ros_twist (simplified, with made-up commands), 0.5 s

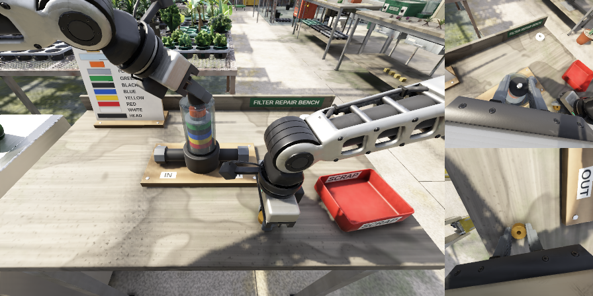R 307 -92 15, 0 0 -100, 100 2 0, 29. L 472 49 216, 50 -49 -71, -70 -71 0, 35. Base. Head 0 43. Camera 122 0 392, 73 0 -69, 0 -100 0

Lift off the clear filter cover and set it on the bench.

right_twist: {linear: {x: 0.002, y: 0.001, z: -0.003}, angular: {x: 0.00, y: 0.00, z: 0.00}}
right_gripper: {position: 0.057}
left_twist: {linear: {x: 0.001, y: 0.000, z: 0.000}, angular: {x: 0.00, y: -0.01, z: 0.00}}
left_gripper: {position: 0.025}
cmd_vel: {linear: {x: 0.000, y: 0.000}, angular: {z: 0.000}}
head: {pan: 0.00, tilt: 0.00}
